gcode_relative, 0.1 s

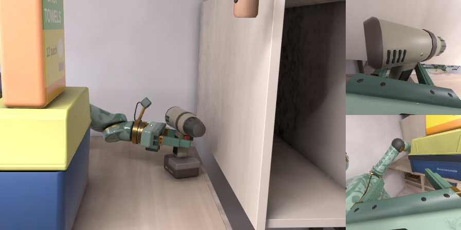R 273 -72 198, 7 99 -11, 100 -7 -1, 110. L 595 581 99, 85 52 -9, 52 -86 0, 63. Camera 1240 -251 401, -63 75 -22, 76 65 3

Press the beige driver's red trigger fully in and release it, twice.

T2 G91 G1 X0.0 Y0.0 Z0.0 A0.0 B0.0 C0.0 S53.6
